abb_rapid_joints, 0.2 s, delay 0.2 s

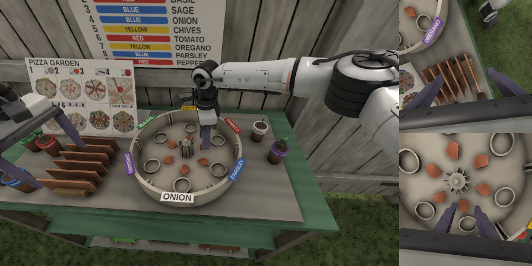R joints 94 11 -108 66 -79 76 -40, 550 -60 65, 0 0 -100, 100 5 0, 49. L joints 125 64 -125 109 -77 83 -73, 424 336 165, 0 0 -100, -92 38 0, 120. Torso joints 373. Base. Head -5 46. Camera 150 -7 523, 69 -6 -72, -9 -100 0
T_ROB_R: MoveAbsJ [94.0,11.0,-108.0,66.0,-79.3,75.9,-39.6], vmax, fine, tool0;
T_ROB_R: g_MoveTo 48.8;
T_ROB_L: MoveAbsJ [125.1,63.6,-124.8,108.7,-76.7,82.7,-72.8], vmax, fine, tool0;
T_ROB_L: g_MoveTo 120.0;
Set_torso [373.5];
Set_base [0.0,0.0,0.0];
Set_head [-5.1,46.1];

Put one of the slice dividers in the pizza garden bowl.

T_ROB_R: MoveAbsJ [99.7,18.5,-106.8,68.8,-76.1,81.0,-30.9], vmax, fine, tool0;
T_ROB_L: MoveAbsJ [120.2,69.9,-123.8,109.6,-82.2,81.7,-63.2], vmax, fine, tool0;
T_ROB_L: g_MoveTo 39.7;
